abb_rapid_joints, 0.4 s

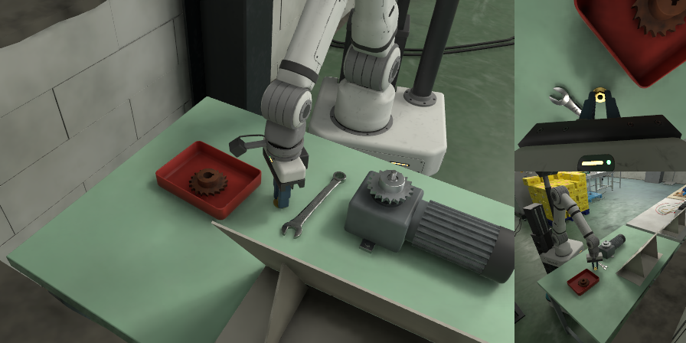R joints 18 17 122 0 41 -140, 464 -129 16, 0 1 -100, -85 -52 0, 17. Torso joints 401. Camera 1118 -13 686, -72 -18 -67, -26 97 1
MoveAbsJ [17.9,16.8,121.9,0.5,41.4,-139.9], vmax, fine, tool0;
g_MoveTo 16.7;
Set_torso [400.6];

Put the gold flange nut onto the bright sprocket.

MoveAbsJ [17.9,15.2,121.2,0.4,43.8,-141.3], vmax, fine, tool0;
g_MoveTo 10.5;
